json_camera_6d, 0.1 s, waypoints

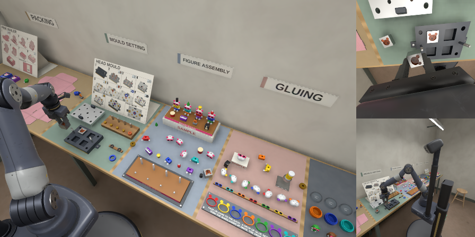R -614 24 1085, -1 68 74, 96 20 -17, 36. Base. Camera 1736, 0 -67 -74
{"arm": {"position": [-0.614, 0.024, 1.085], "rotation": [0.264, -0.709, 0.654, 0.965, 0.202, -0.170], "gripper": 0.036}, "base": [0.000, 0.000, 0.000]}

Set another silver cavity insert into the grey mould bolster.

{"arm": {"position": [-0.574, 0.032, 1.078], "rotation": [-0.065, -0.735, 0.674, 0.998, -0.047, 0.044], "gripper": 0.000}, "base": [0.000, 0.000, 0.000]}
